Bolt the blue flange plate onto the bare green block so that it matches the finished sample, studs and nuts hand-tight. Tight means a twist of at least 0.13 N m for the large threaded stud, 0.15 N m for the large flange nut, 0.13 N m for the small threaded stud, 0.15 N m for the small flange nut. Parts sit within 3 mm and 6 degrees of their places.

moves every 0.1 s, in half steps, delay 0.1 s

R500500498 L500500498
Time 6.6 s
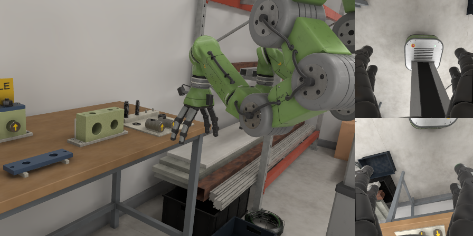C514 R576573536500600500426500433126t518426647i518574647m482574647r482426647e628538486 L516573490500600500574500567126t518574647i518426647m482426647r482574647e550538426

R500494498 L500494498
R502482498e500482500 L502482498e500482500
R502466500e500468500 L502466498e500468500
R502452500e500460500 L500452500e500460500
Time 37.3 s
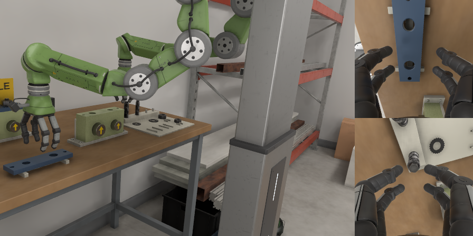C514 R439578620500600500564500424033t518475647i518524646m482525647r482475647e508513585 L398588486500600500418500557070t518544647i518458647m482458647r482543647e474534481

R504524499
hold
R502498500
hold
hold
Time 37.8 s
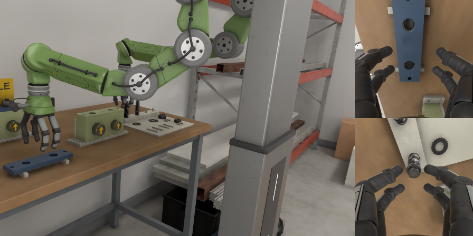C514 R439583620500600500564500424033t518475647i518524646m482525647r482475647e508515585 L398588486500600500418500557070t518544647i518458647m482458647r482543647e474534481

Rt500503500i500498500m500497500r500503500
R504500499t500509500i500492500m500491500r500508500
Rt500503499i500497500m500496499r500504499
Rt500512496i500484495m500483494r500517494
R504498501t500504500i500497500m500496500r500504500
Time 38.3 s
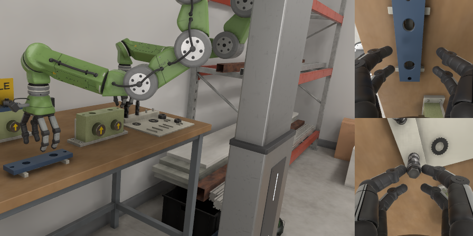C514 R439583620500600500564500424023t518481646i518520646m482519646r482481646e508515585 L397588486500600500418500557070t518544647i518458647m482458647r482543647e474534481

Rt500498501i500502501
Rt500502499i500495499m500500501r500499501
Rt500514494i500479491m500483492r500517492
Rt500524488i500466482m500469482r500530483
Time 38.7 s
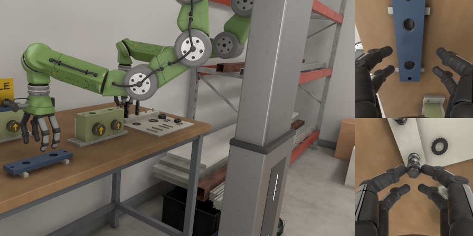C514 R439583620500600500565500424020t518482646i518518646m482513646r482487645e508515585 L398588486500600500418500557070t518544647i518458647m482458647r482543647e474534481

Rt500526486i500464479m500470481r500530482
Rt500527486i500463479m500474484
Rt500526487r500525485
hold
Rm500475484
hold
Rt500525488i500464480m500476485r500523486
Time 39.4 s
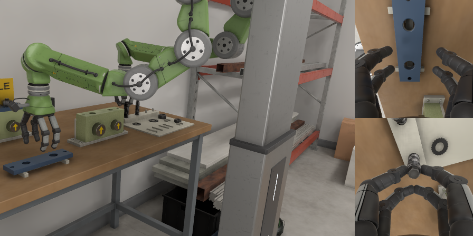C514 R439583620500600500564500424017t518484645i518517645m482505642r482495642e508515585 L398588486500600500418500557070t518544647i518458647m482458647r482543647e474534481

hold
Rt500524488i500465481m500477486
hold
R504496499t500523489i500466482m500478487r500522487
hold
R504496499i500467483m500479487r500521488
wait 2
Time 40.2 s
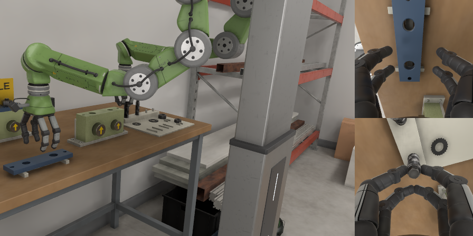C514 R439583620500600500564500424017t518484646i518517646m482505642r482495642e509515585 L397588486500600500418500557070t518544647i518458647m482458647r482543647e474534481

R502474500
R502448498500498500500
R501428488500484500500i500466482m500478487
R500420473500464500500
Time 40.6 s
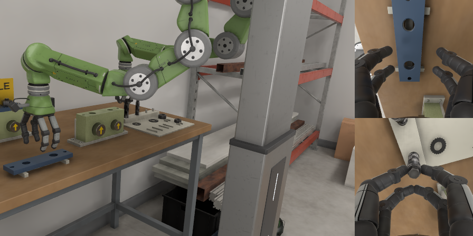C514 R439578620500600500565500424017t518484646i518517646m482505642r482495642e509514585 L397588486500600500418500557070t518544647i518458647m482458647r482543647e474534481

R494424454500432498500
R489434436500406498500
R487442426500394498500
R487446426500392500500
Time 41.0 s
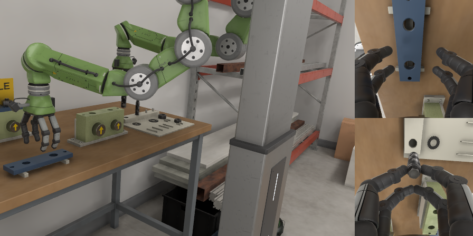C514 R437563611500600500592500460017t519484646i518517646m482505642r482495642e509507580 L398588486500600500418500557070t518544647i518458647m482458647r482543647e474534481

R488454424500392500500
R486464421500392500500e490480469
R485474417498390498500e486488468
R485484415500392498500e486494468
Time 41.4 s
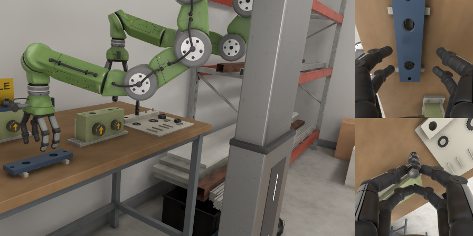C514 R434554594500600500593500538017t519484646i518517646m482505642r482495642e508501573 L397588486500600500418500557070t518544647i518458647m482458647r482543647e474534481

R484490411500392500500e489494465
R485496409498392500500e487498465
R486496411498392500500e485496466
R486498413498392500500
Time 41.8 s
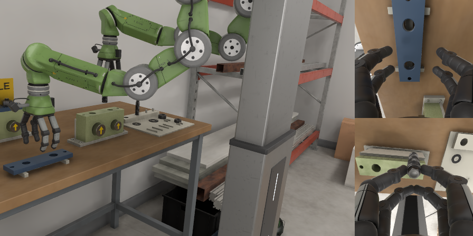C514 R429552576500600500538499593017t519484646i518517646m482505642r482495642e506500566 L397588486500600500418500557070t518544647i518458647m482458647r482543647e474534481

R487496417500400502500e485494466
R487498426500410502500e486496470
R492502443498430502500
R495504464498454502500
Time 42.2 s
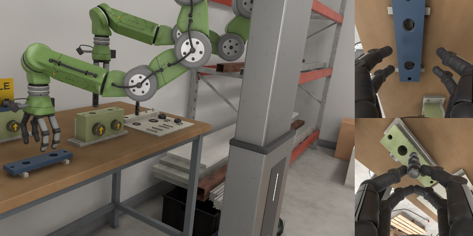C514 R426553558501600501466499594017t519484646i518517646m482505642r482495642e503499559 L398588486500600500418500557070t518544647i518458647m482458647r482543647e474535481

R501502484500476500500
R503498497500492500500
hold
hold
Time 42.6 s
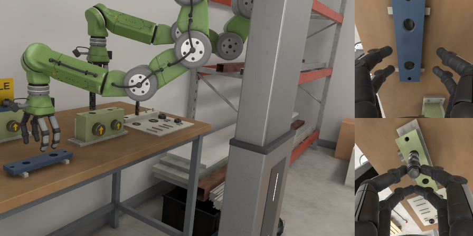C514 R425554553501600501445500584017t519484646i518517646m482505642r482495642e501498557 L397588486500600500418500557070t518544647i518458647m482458647r482543647e474534481

R504498501
R504502501
R504506501500500502500
R503508503
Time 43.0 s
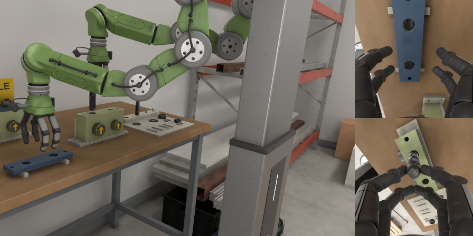C514 R425554553501600500446500584017t519484646i518517646m482505642r482495642e501498557 L397588486500600500418500557070t518544647i518458647m482458647r482543647e474534481

R503508503
R504508501
R504508501
R502508500
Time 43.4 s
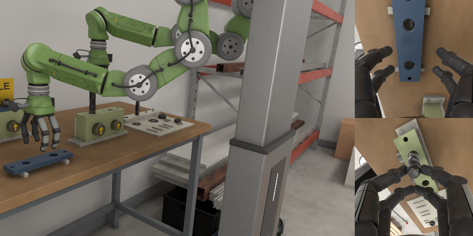C514 R425557553500600500446500584017t519484646i518517646m482505642r482495642e502500557 L397588486500600500418500557070t518544647i518458647m482458647r482543647e474534481

R504508501
R504508499
R504508499
R504508501
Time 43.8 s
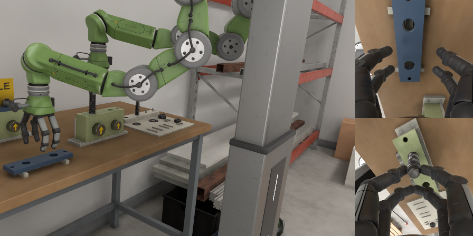C514 R425559553500600500446500584017t519484646i518517646m482505642r482495642e502501557 L397588486500600500418500557070t518544647i518458647m482458647r482543647e474534481

R504508501
R504510501
R504508499
R504508501
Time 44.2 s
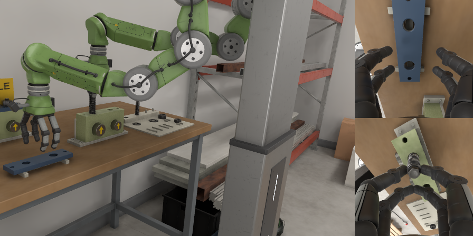C514 R425562553500600500446500584017t519484646i518517646m482505642r482495642e502502557 L397588486500600500418500557070t518544647i518458647m482458647r482543647e474534481

R504508501
R504508501
R504508501
R504508501
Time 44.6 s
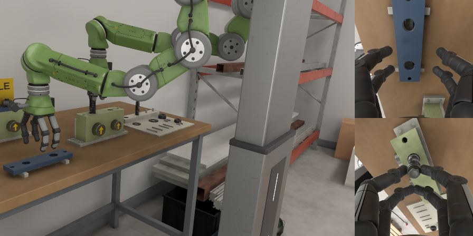C514 R425564553500600500446500584017t519484646i518517646m482505642r482495642e502503557 L397588486500600500418500557070t518544647i518458647m482458647r482543647e474534481

R504508501
R502506500
hold
hold
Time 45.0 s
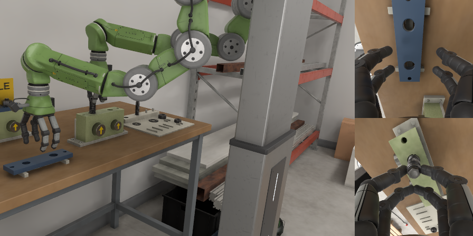C514 R425567553500600500446500584017t519484646i518517646m482505642r482495642e502505557 L397588486500600500418500557070t518544647i518458647m482458647r482543647e474534481

hold
R504496499500518500500
R505494495500538500500
R506494489498570502500
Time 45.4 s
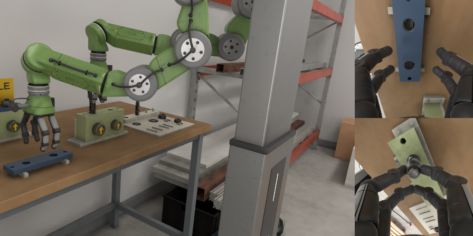C514 R425567553501600500453500588017t518484646i518517646m482505642r482495642e502505557 L397588486500600500418500557070t518544647i518458647m482458647r482543647e474534481

R505494487498598502500
R503494484500610500500
R501494484500614500500
R497494485498614502500
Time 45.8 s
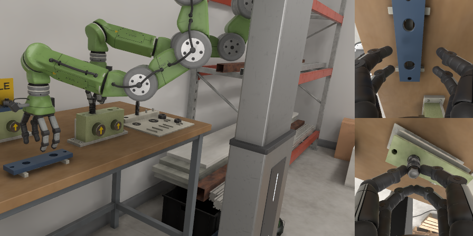C514 R425567550501600500521500598017t518484646i518516646m482505642r482495642e502508556 L398588486500600500418500557070t518544647i518458647m482458647r482543647e474534481

R493496486498614502500
R490496490500614500500
R490494492500614500500
R487494495500612500500
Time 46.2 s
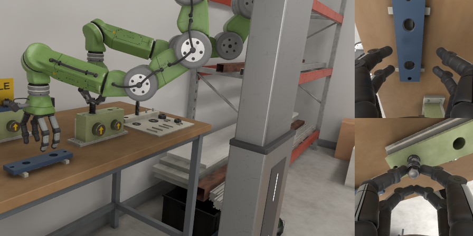C514 R423567547500600499587500549017t518484646i518516646m482505642r482495642e500511555 L398588486500600500418500557070t518544647i518458647m482458647r482543647e474534481

R486496497500614502500
R487496501500614502500
R489494506500614500500
R490496508498612500500
